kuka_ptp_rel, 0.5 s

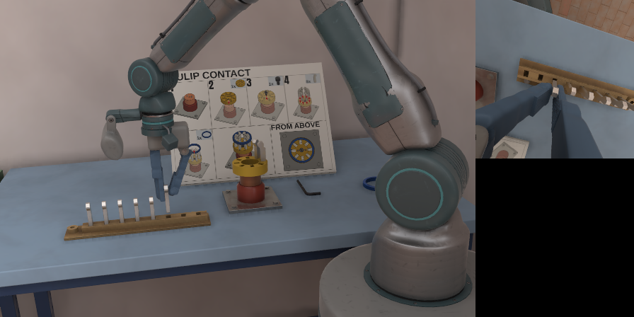R joints -51 25 105 0 51 52, 358 405 69, -1 0 -100, 2 100 0, 7. Torso joints 69. Camera -712 408 491, 94 -14 -32, -16 -99 -4

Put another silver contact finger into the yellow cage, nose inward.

PTP_REL {A1 3.80, A2 -16.87, A3 9.86, A4 -1.21, A5 -7.94, A6 24.38}
GRIP(0.0)
